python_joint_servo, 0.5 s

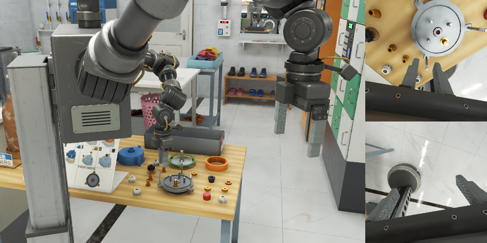R joints -19 131 19 112 -69 33 132, 416 -479 505, 0 0 -100, 0 -100 0, 110. L joints 72 38 -117 129 -67 -35 7, 307 252 125, 1 -1 -100, 17 -99 1, 28. Torso joints 893. Base. Camera 30 -1045 765, 25 91 -33, 96 -26 1
right.servo_j([-0.323, 2.284, 0.329, 1.962, -1.204, 0.579, 2.310])
right.gripper.move(0.110)
left.servo_j([1.252, 0.663, -2.040, 2.252, -1.173, -0.613, 0.124])
left.gripper.move(0.028)
torso.move(0.893)
base.move(0.000, 0.000, 0.000)

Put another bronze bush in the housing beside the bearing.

right.servo_j([-0.326, 2.282, 0.328, 1.961, -1.203, 0.577, 2.309])
left.servo_j([1.047, 0.837, -2.078, 2.210, -0.958, -0.795, -0.343])
torso.move(0.895)
